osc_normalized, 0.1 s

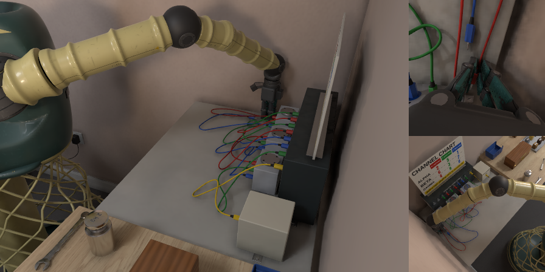R 975 -17 20, 2 3 -100, 71 71 4, 13. Base. Camera 401 -1113 709, 21 81 -55, 97 -26 0

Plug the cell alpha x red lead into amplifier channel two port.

[0.001, -0.001, 0.086, 0.000, 0.000, 0.000, 1.00, 0.000, 0.000, 0.000]
